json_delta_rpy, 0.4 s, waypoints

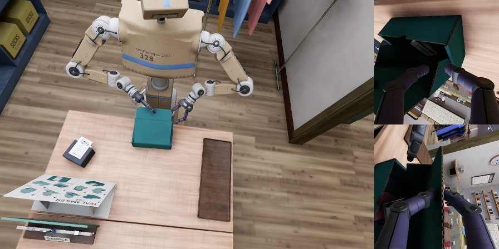R 299 -5 201, 56 80 -23, 37 1 93, 0, tips 0 -6 145, 0 9 146. L 300 120 127, 57 -52 -63, 29 85 -44, 24, tips 0 21 146, 0 -20 146. Base. Camera 887 84 1303, -43 9 -90, -6 99 13

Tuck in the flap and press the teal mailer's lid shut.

{"right": {"position": {"x": 0.3, "y": 0.5, "z": -0.4}, "thumb": {"thumb_x": 0.0, "thumb_y": 17.8, "thumb_z": -11.3}, "index": {"index_x": 0.0, "index_y": -30.2, "index_z": -18.6}}, "left": {"position": {"x": 10.4, "y": 29.3, "z": 35.9}, "rotation": {"roll": 8.0, "pitch": 0.4, "yaw": -18.0}, "grip": 0.18, "thumb": {"thumb_x": 0.0, "thumb_y": -0.5, "thumb_z": -0.3}, "index": {"index_x": 0.0, "index_y": 1.0, "index_z": 0.0}}, "base": {"forward": 0.0, "left": -0.1, "turn_left": 0.0}}
